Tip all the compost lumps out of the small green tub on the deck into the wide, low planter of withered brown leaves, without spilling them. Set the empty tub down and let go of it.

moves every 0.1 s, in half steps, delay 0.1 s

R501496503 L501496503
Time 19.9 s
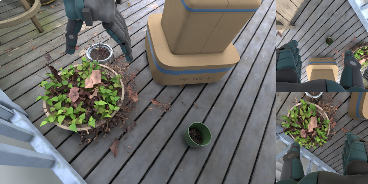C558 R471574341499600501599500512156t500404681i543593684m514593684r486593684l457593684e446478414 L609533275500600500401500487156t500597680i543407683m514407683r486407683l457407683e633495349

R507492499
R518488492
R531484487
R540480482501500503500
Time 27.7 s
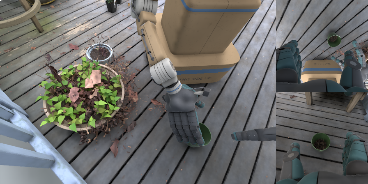C558 R567634303562566458449494414156t500404681i543593684m514593684r486593684l457593684e510575411 L608599282497598520401500487156t500597680i543407683m514407683r486407683l457407683e633547347

R508512497505514493500
R503504499503508499500
R502498501
hold
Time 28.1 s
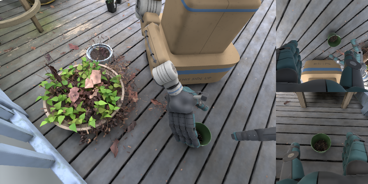C558 R569637302560565454439500421156t500404681i543593684m514593684r486593684l457593684e514576412 L608599282497598520401500487156t500597680i543407683m514407683r486407683l457407683e633547347

hold
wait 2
R500494500
R500492500
hold
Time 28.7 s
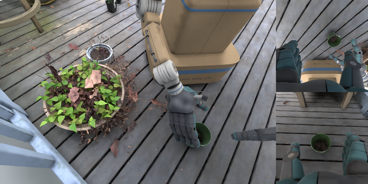C558 R569637302560565453439500421156t500404681i543593684m514593684r486593684l457593684e514576413 L608599282497598520401500487156t500597680i543407683m514407683r486407683l457407683e633547347

hold
R510518496t500501500i500499500m500499500r500499500l500499500
R522538489t500507500i500493500m500493500r500493500l500493500
R528550485t500511500i500488500m500488500r500488500l500488500
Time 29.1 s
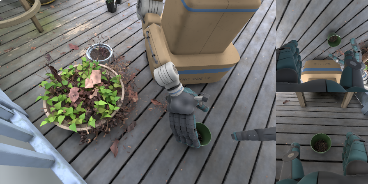C558 R571640302560565454439500421156t500405681i543592684m514592684r486592684l457592684e515576412 L608599282497598520401500487156t500597680i543407683m514407683r486407683l457407683e633547347

R530556484t500511500i500489500m500489500r500489500l500489500
R528562483t500510499i500489500m500489500r500489500l500489500
R528560485500502500500t500509499i500489500m500489500r500489500l500489500
R522554488t500509499i500490499m500490499r500490499l500490499
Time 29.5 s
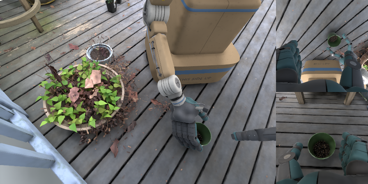C558 R577653298560565454439500421135t500417681i543578684m514578684r486578684l457578684e522578405 L608599282497598520401500487156t500597680i543407683m514407683r486407683l457407683e633547347

R517544490t500510499i500490499m500490499r500490499l500490499
R509532493t500511500i500489500m500489500r500489500l500489500
R506520496t500511500i500488500m500488500r500488500l500488500
R503508499t500511500i500488500m500488500r500488500l500488500
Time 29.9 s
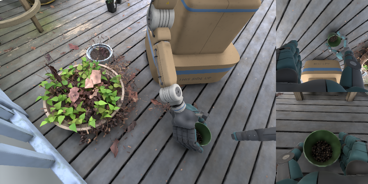C558 R580663296560565453439500421111t500428681i543565684m514565684r486565684l457565684e526579398 L608599282497598520401500487156t500597680i543407683m514407683r486407683l457407683e633547347

Rt500511500i500488500m500488500r500488500l500488500
Rt500511500i500488500m500488500r500501500l500488500
Rt500499500i500488500m500488500l500488500
Rt500504500i500499500m500499500r500499500l500499500
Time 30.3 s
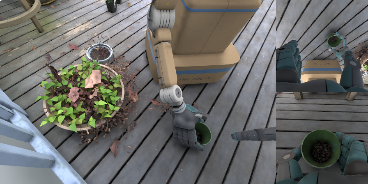C558 R581664296560565453439500421094t500435680i543554684m514554684r486554684l457554684e527579397 L608599282497598520401500487156t500597680i543407683m514407683r486407683l457407683e633547347

Rt500509500i500498500m500499500r500499500l500498500
Rt500515501i500497500m500499500r500499500l500497500
Rr500498500
R500494500t500513500m500496500r500496500
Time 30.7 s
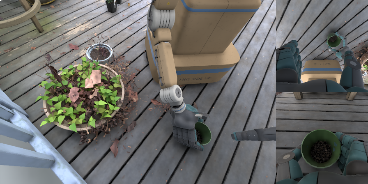C558 R581664296560565453439500421093t500435680i543554684m514554684r486554684l457554684e527579397 L608599282497598520401500487156t500597680i543407683m514407683r486407683l457407683e633547347

R500484500
R498470499
R494450498
R488436497500502500500
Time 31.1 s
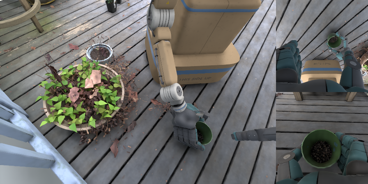C558 R580660296560565453438500421093t500436680i543555684m514555684r486555684l457555684e527579398 L608599282497598520401500487156t500597680i543407683m514407683r486407683l457407683e633547347

R476420495500510500500
R464410492498516499500
R453410494499524497500
R445414493501530498500
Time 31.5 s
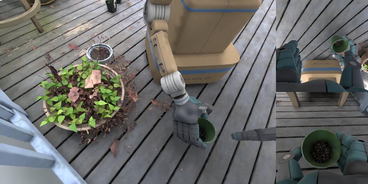C558 R574643294555565448431500427093t500436680i543555684m514555684r486555684l457555684e522578406 L608599282497598520401500487156t500597680i543407683m514407683r486407683l457407683e633547347

R438422494500534500500
R437430496498536499500
R435438500498536499500
R435444500498534499500
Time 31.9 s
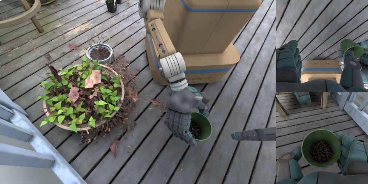C558 R560627293540565435415500448093t500436680i543555684m514555684r486555684l457555684e517576415 L608599282497598520401500487156t500597680i543407683m514407683r486407683l457407683e633547347

R434448503498536499500
R433452505500536500500
R430456508499536502500
R428458512499536502500
